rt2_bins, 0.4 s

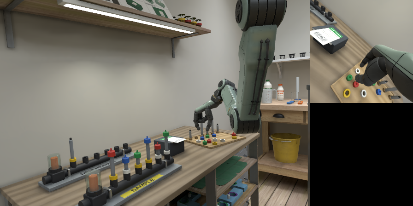R 365 -479 101, 4 0 -100, 98 -21 4, 17, tips 19 31 148, 20 82 150, 8 52 89, -13 49 79. Base. Camera 102 762 378, 40 -91 -10, -92 -40 -6

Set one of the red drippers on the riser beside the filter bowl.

0 111 106 99 127 128 130 217 128 128 128 128 128 128 128 128 128 128 128 128 128 128 128
